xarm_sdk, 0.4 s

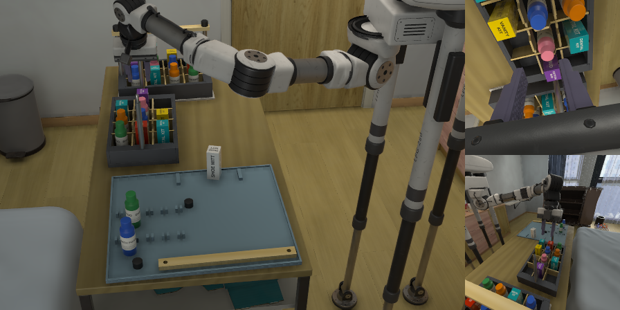R 832 -150 210, -1 -26 -97, 100 -2 0, 37. Base. Camera 747 1297 959, -10 -81 -58, -99 12 0
arm.set_servo_cartesian([832.3, -149.8, 210.3, -180.0, 14.9, 88.6])
arm.set_gripper_position(285)
base.move(0.0, 0.0, 0.0)

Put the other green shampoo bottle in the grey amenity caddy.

arm.set_servo_cartesian([834.9, -53.1, 241.2, -180.0, 10.0, 87.4])
base.move(-0.2, 0.2, 0.0)
